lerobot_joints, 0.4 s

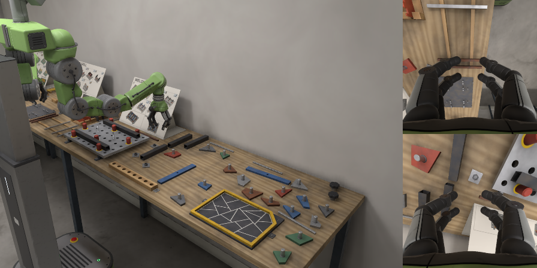R joints 5 4 60 44 126 140 13, 558 -235 115, -1 0 -100, -31 95 1, 44, tips 19 -30 146, 18 30 147, -18 30 147, -18 -30 146. L joints 61 -21 86 49 62 -150 -1, 276 550 155, 0 0 -100, -100 3 0, 34, tips 19 25 146, 18 -25 147, -18 -25 147, -18 25 147. Torso joints 787. Base. Camera -648 -1572 873, 69 59 -41, 65 -76 0
{"right_j1.pos": 4.7, "right_j2.pos": 4.4, "right_j3.pos": 60.3, "right_j4.pos": 43.6, "right_j5.pos": 126.0, "right_j6.pos": 140.3, "right_j7.pos": 13.0, "right_grip.pos": 35, "right_thumb_x.pos": 18.5, "right_thumb_y.pos": -29.8, "right_thumb_z.pos": 146.4, "right_index_x.pos": 18.4, "right_index_y.pos": 29.8, "right_index_z.pos": 146.8, "right_middle_x.pos": -18.4, "right_middle_y.pos": 29.8, "right_middle_z.pos": 146.9, "right_ring_x.pos": -18.4, "right_ring_y.pos": -30.0, "right_ring_z.pos": 146.5, "left_j1.pos": 61.2, "left_j2.pos": -21.0, "left_j3.pos": 86.0, "left_j4.pos": 48.8, "left_j5.pos": 62.3, "left_j6.pos": -150.4, "left_j7.pos": -0.8, "left_grip.pos": 27, "left_thumb_x.pos": 18.6, "left_thumb_y.pos": 25.1, "left_thumb_z.pos": 146.4, "left_index_x.pos": 18.4, "left_index_y.pos": -24.9, "left_index_z.pos": 146.6, "left_middle_x.pos": -18.4, "left_middle_y.pos": -24.9, "left_middle_z.pos": 146.6, "left_ring_x.pos": -18.4, "left_ring_y.pos": 24.6, "left_ring_z.pos": 146.6, "t1.pos": 786.5, "forward.pos": 0.0, "left.pos": 0.0, "turn_left.pos": 0.0}

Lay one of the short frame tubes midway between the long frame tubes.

{"right_j1.pos": 10.1, "right_j2.pos": 23.1, "right_j3.pos": 41.8, "right_j4.pos": 38.6, "right_j5.pos": 132.7, "right_j6.pos": 130.3, "right_j7.pos": 28.4, "right_grip.pos": 35, "right_thumb_x.pos": 18.5, "right_thumb_y.pos": -29.5, "right_thumb_z.pos": 147.1, "right_index_x.pos": 18.4, "right_index_y.pos": 30.2, "right_index_z.pos": 146.8, "right_middle_x.pos": -18.4, "right_middle_y.pos": 30.1, "right_middle_z.pos": 146.9, "right_ring_x.pos": -18.4, "right_ring_y.pos": -29.5, "right_ring_z.pos": 146.8, "left_j1.pos": 61.3, "left_j2.pos": -21.1, "left_j3.pos": 86.0, "left_j4.pos": 48.9, "left_j5.pos": 62.3, "left_j6.pos": -150.4, "left_j7.pos": -0.9, "left_grip.pos": 27, "left_thumb_x.pos": 18.6, "left_thumb_y.pos": 25.9, "left_thumb_z.pos": 146.4, "left_index_x.pos": 18.4, "left_index_y.pos": -25.5, "left_index_z.pos": 146.3, "left_middle_x.pos": -18.4, "left_middle_y.pos": -24.6, "left_middle_z.pos": 146.2, "left_ring_x.pos": -18.4, "left_ring_y.pos": 24.2, "left_ring_z.pos": 146.9, "t1.pos": 786.6, "forward.pos": 0.1, "left.pos": 0.0, "turn_left.pos": 0.0}
